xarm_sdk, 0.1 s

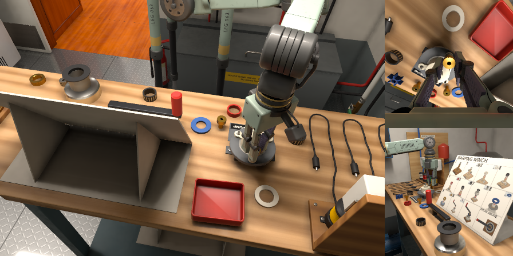R 698 266 92, 0 0 -100, 62 -78 0, 22. Base. Camera 1083 185 587, -63 -10 -77, -18 98 2
arm.set_servo_cartesian([697.5, 266.3, 92.0, -179.8, 0.0, 38.5])
arm.set_gripper_position(159)
base.move(0.0, 0.0, 0.0)

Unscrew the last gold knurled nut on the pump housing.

arm.set_servo_cartesian([698.0, 265.4, 92.0, -179.8, 0.0, 67.0])
arm.set_gripper_position(0)
base.move(0.0, 0.2, 0.0)
